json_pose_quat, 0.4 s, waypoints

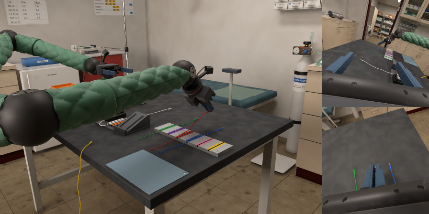R 988 351 80, 44 52 -73, 76 -65 0, 4. L 575 623 172, 89 -44 -7, -44 -90 5, 110. Camera 959 -648 391, -15 94 -29, 99 15 -3
{"right": {"position": [0.988, 0.351, 0.080], "rotation": [0.154, -0.847, -0.387, -0.332], "gripper": 0.004}, "left": {"position": [0.575, 0.623, 0.172], "rotation": [0.172, 0.717, -0.147, 0.659], "gripper": 0.110}}

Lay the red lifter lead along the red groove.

{"right": {"position": [1.020, 0.376, 0.028], "rotation": [0.134, -0.858, -0.302, -0.393], "gripper": 0.000}, "left": {"rotation": [0.172, 0.716, -0.148, 0.660]}}
